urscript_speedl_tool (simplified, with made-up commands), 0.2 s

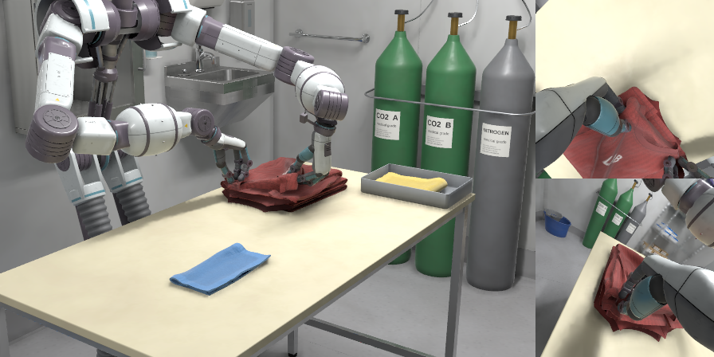R -104 690 2282, 13 99 10, 77 -17 62, 6, tips 21 44 153, 30 71 155, 6 71 155. L 82 663 2203, -65 59 48, -48 -80 35, 0, tips 21 -49 154, 31 -67 156, 6 -65 155. Base. Camera 764, 0 29 96, 100 0 0

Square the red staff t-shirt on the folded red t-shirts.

right: speedl(in_tool([0.000, 0.000, 0.000, 0.00, 0.00, 0.00]), a=5)
right: rq_move(241)
right: set_thumb([0.000, 0.000, 0.000])
right: set_index([0.000, 0.000, 0.000])
right: set_middle([0.000, 0.000, 0.000])
left: speedl(in_tool([0.005, -0.025, 0.008, 0.02, 0.02, 0.03]), a=5)
left: rq_move(255)
left: set_thumb([0.000, 0.000, 0.000])
left: set_index([0.000, 0.000, 0.000])
left: set_middle([0.000, 0.000, 0.000])
set_base([0.000, 0.000, 0.00])
